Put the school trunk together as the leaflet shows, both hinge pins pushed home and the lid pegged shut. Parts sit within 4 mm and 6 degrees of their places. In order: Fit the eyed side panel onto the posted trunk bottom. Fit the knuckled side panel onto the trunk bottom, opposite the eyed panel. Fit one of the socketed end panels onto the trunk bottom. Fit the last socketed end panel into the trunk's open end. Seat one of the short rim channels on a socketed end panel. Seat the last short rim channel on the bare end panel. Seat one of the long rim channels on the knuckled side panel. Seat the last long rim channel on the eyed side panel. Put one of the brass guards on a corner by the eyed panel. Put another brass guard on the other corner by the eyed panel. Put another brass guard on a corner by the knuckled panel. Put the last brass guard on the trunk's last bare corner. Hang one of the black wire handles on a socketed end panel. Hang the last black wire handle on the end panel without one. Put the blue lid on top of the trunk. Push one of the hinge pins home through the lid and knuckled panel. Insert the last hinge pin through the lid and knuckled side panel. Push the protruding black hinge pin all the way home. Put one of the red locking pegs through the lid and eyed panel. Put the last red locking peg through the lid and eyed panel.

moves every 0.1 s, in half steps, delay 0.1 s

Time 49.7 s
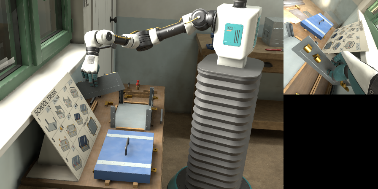C522 R448644621504599512494512401000t515541623i524552625m506553624r490538559l479538554e506603691

R527488503491458499500
R527488503491458499500
R527488503491460499500
R527488503490460501500
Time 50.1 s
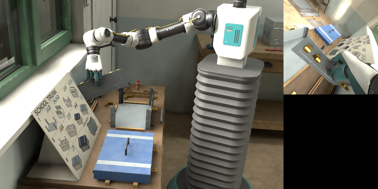C522 R452642621501600507522506403000t515541623i524552625m506553624r490538559l479538554e505602691

R527488505490458501500
R526490507489458503500
R526490507489460503500
R526490507488460504500
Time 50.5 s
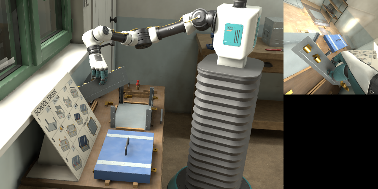C522 R457641622499600500548500412000t515541623i524552625m506553624r490538559l479538554e505601691

R528488508488460504500
R527488510488460504500
R527488510488460504500
R527490510488460504500
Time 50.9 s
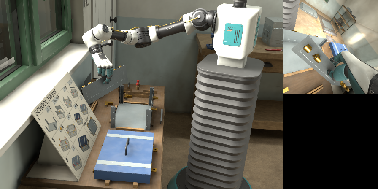C522 R461640623497600491569495428000t515541623i524552625m506553624r490538559l479538554e504599692

R527490510485460505500
R526490511485460505500
R526490511485460505500
R526488511485460505500
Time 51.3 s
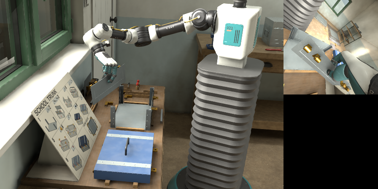C522 R466639624498598481586492450000t515541623i524552625m506553624r490538559l479538554e504598693

R524488510484460507500
R524488510484462507500
R521490511485464505500
R516492508491476504500
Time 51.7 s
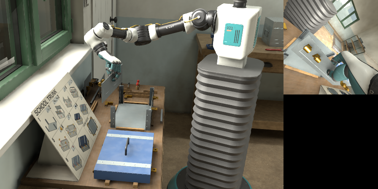C522 R470637625500595470596492474000t515541623i524552625m506553624r490538559l479538554e504597695

hold
hold
hold
hold
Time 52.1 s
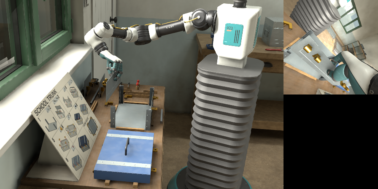C522 R471637626501595467598492482000t515541623i524552625m506553624r490538559l479538554e504597695

hold
R503494502
R508492503
R510490504
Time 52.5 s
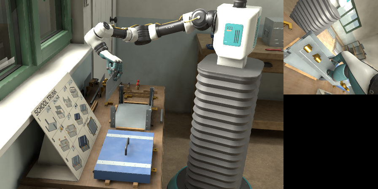C522 R471637626501595468598492482000t515541623i524552625m506553624r490538559l479538554e504596696

hold
hold
hold
R503496502499498502500
R503498502494490501500
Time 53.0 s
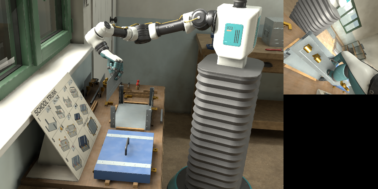C522 R472636626501595468598492482000t515541623i524552625m506553624r490538559l479538554e504596697

R505498503491482504500
R508498503491480504500
R510496504492484505500
R508494503494490501500
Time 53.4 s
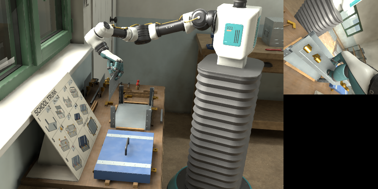C522 R472637626503593463600494493000t515541623i524552625m506553624r490538559l479538554e504596696

R506494501
R504496500500498500500
hold
hold
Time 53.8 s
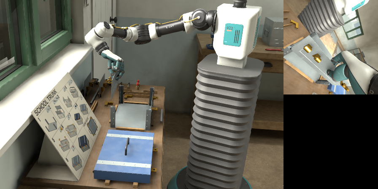C522 R473637627504592462600494496000t515541623i524552625m506553624r490538559l479538554e504596696

hold
R506500501
R507506500499502497500
R509512501500502496500
R507512500500504496500
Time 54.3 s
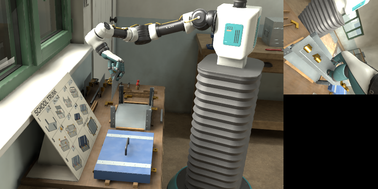C522 R473638626504592462600494496000t515541623i524552625m506553624r490538559l479538554e504597696

R507510500499502497500
R504506500
R503506502
R503508502
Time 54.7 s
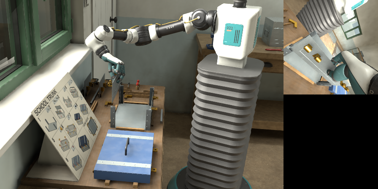C522 R474640626506592461599491494000t515541623i524552625m506553624r490538559l479538554e505598696

R504508505
R505504508502500501500
R502502504504500500500
R503504499507500500500
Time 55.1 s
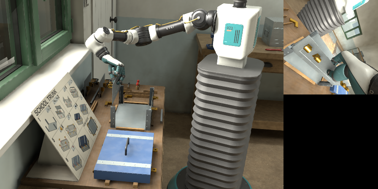C522 R474643627506592462599491494000t515541623i524552625m506553624r490538559l479538554e505598696

R503508495
R503506495504500500500
R502502497
R503498499
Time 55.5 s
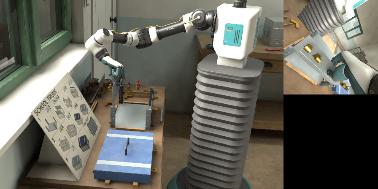C522 R474644626506593465599491494000t515541623i524552625m506553624r490538559l479538554e505601693

hold
hold
R503512502
R502532501
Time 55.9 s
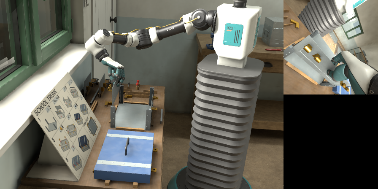C522 R474645626506594465599491494000t515541623i524552625m506553624r490538559l479538554e506602693

R503548499
R503552499
R503552499
R503552502
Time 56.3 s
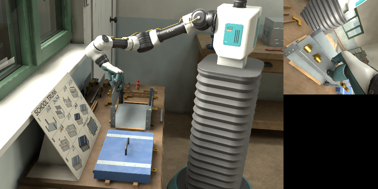C522 R474653626506594465599491494000t515541623i524552625m506553624r490538559l479538554e507606691

R504552500
R503550502
R503542499
R502530501
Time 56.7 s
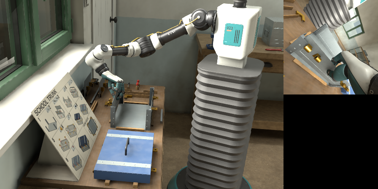C522 R474665626506594465599491494000t515541623i524552625m506553624r490538559l479538554e510613686

R503514502500500500500
R503502502
hold
hold
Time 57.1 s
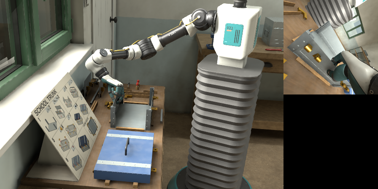C522 R474668626507593465599491494000t515541623i524552625m506553624r490538559l479538554e511613685

Rt502512496i498494498m500495498
Rt501504498i499498499m500498499
R502498501t500499500i500501500m500501500
R503496499t500497500i500503500m500503500
Rt500495500i500505500m500505500
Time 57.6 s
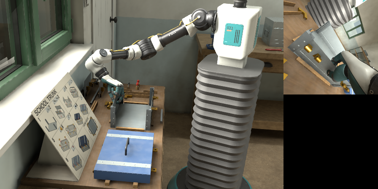C522 R474668626507593465599491494000t515539623i524554626m507554624r490538559l479538554e511614685

R504492500t500493500i500508499m500506500r500500502l500500503
R503478502t500496501i500506500m500505501r500501505
R503464502t500498501
R503460502t500499501r500501502l500500502
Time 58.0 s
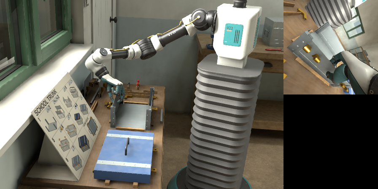C522 R474666626507594465599491494013t515533624i524561625m507560625r490538563l479538557e510613685

R504468500r500501501
R503478502r500501501
R503488499l500501501
R502494501r500501501
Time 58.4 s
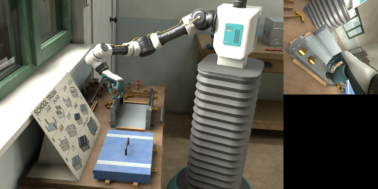C522 R474661626507594465599491494014t515532624i524561625m507561625r491539564l479538558e509610688

Rr500501501l500501501
hold
Rl500500501
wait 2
R504484493502510497500t500495500i500505500m500506500
R503472488506522494500
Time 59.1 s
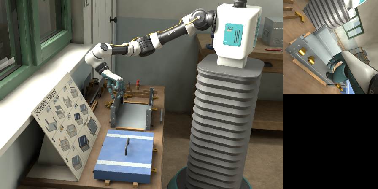C522 R474661626507594465599491494014t515532624i524561625m507561625r491540566l479539560e509610688

R502464482510532492500
R501466479511534490500
R499470478509536489500
R498474477509538489500
